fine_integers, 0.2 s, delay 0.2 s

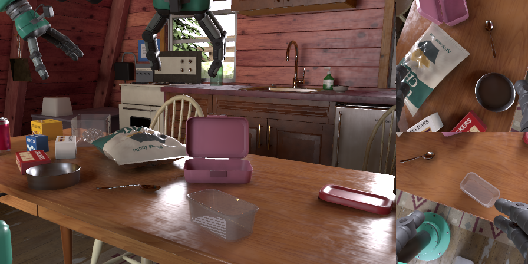R 395 -422 326, 39 14 -91, 21 -98 -6, 86, tips 0 -55 146, 12 48 147, -12 48 147. L 582 53 327, 37 -44 -82, -93 -12 -35, 126, tips 0 75 145, 12 -74 147, -12 -74 147. Camera -184 -720 321, 89 42 -17, 43 -90 1
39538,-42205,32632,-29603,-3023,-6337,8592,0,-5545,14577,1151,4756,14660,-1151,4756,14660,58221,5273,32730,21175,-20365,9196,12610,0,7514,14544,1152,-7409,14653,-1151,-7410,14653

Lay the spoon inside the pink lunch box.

42639,-36715,28476,-29983,-7581,-5656,5578,0,-4194,14135,1151,2867,13080,-1151,2867,13080,58226,5281,32730,21162,-20357,9205,12610,0,7514,14544,1151,-7410,14653,-1152,-7410,14653
